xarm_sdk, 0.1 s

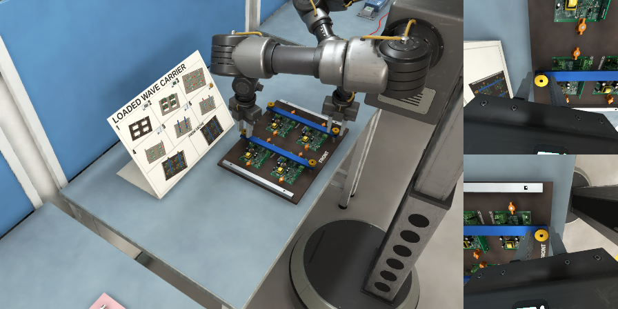R 226 -40 63, 1 0 -100, -99 -14 -1, 32. L 496 112 64, 0 1 -100, -95 32 0, 32. Base. Camera 19 1041 1049, 34 -60 -73, -87 -49 -1
right.set_servo_cartesian([226.3, -40.4, 62.5, -179.7, 0.1, -81.8])
right.set_gripper_position(250)
left.set_servo_cartesian([496.5, 112.0, 63.7, 179.9, 0.3, -108.7])
left.set_gripper_position(247)
base.move(0.0, 0.0, 0.0)

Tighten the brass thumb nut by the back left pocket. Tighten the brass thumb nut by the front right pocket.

right.set_servo_cartesian([225.6, -40.8, 63.4, -179.7, 0.1, -49.8])
left.set_servo_cartesian([496.0, 111.7, 63.5, 179.9, 0.3, -77.7])
